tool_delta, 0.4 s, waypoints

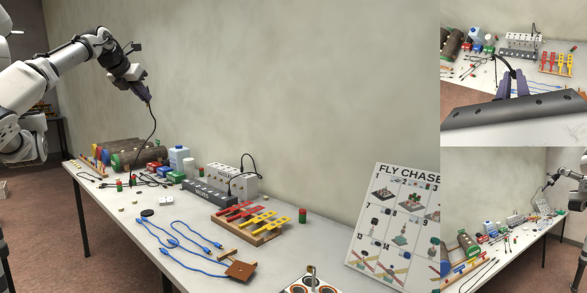R -247 35 947, 34 71 62, 88 0 -48, 13. Base. Camera 504, -1 22 98, 100 4 0

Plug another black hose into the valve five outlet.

R500501500500500500487 B500500500
